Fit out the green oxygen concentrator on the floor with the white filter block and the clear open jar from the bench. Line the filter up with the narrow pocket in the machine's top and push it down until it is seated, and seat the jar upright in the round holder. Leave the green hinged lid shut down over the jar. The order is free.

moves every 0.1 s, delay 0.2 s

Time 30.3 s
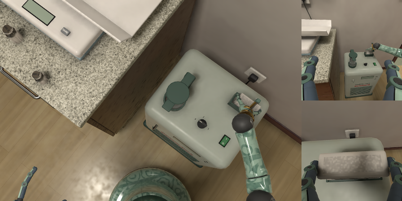C579 R595772300540575553580500439083t500451596i500550596e587733214 L447669235569523569570501429083t500550596i500451597e408721200

R487457497t500494496i500506496e508489505
R481454498i500502499e506489509
R476455499e501492514
R474457499e498494517
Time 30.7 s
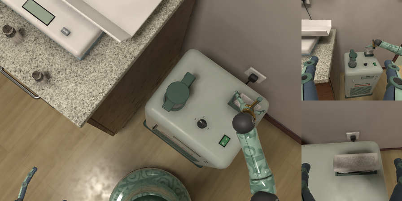C579 R592758299540575552580500439083t500441590i500559591e590730214 L447669235569523569570501429083t500550596i500451597e408721200

R476461499e496494519
R482469499
R488479499
R494489499
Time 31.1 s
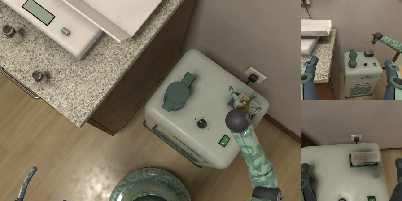C579 R581738298541575552579499439083t500441590i500559591e589726222 L447669235569523569570501429083t500550596i500451597e408721200

hold
hold
hold
hold
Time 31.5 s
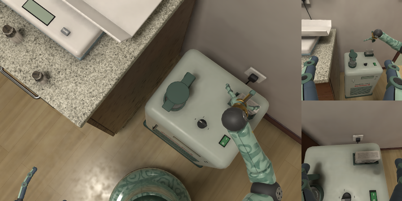C579 R578734298541575552580499439083t500441590i500559591e588726224 L447669235569523569570501429083t500550596i500451597e408721200

hold
hold
hold
hold
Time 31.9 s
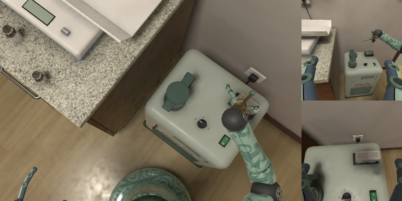C579 R578734298541575552579499439083t500441590i500559591e588726224 L447669235569523569570501429083t500550596i500451597e408721200

hold
hold
hold
hold
